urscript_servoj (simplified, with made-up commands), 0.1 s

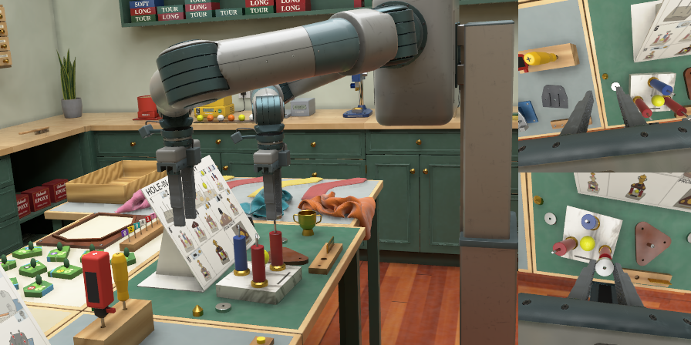R joints 71 6 -99 115 -112 89 -70, 389 74 185, 0 0 -100, 0 -100 0, 36. L joints 84 56 -100 116 80 -78 63, 521 302 236, 0 0 -100, 1 -100 0, 47. Torso joints 874. Base. Camera -126 1547 642, 34 -91 -22, -94 -34 -6
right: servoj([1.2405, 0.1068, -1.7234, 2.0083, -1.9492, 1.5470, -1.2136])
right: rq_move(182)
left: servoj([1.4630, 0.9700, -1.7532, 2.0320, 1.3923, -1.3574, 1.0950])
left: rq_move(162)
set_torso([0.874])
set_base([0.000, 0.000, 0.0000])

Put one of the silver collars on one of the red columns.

right: servoj([1.2328, 0.1084, -1.7314, 2.0029, -1.9596, 1.5404, -1.2171])
right: rq_move(201)
set_base([0.000, 0.000, -0.0004])
